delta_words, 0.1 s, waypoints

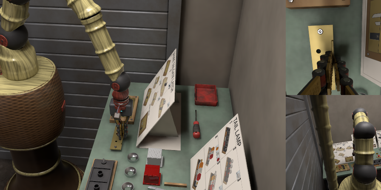R -89 1042 1121, 0 100 -1, 99 0 -11, 4. Base. Camera 1078, 0 59 80, 100 0 0

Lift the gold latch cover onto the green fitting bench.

R down 4 ccw 1 close 4
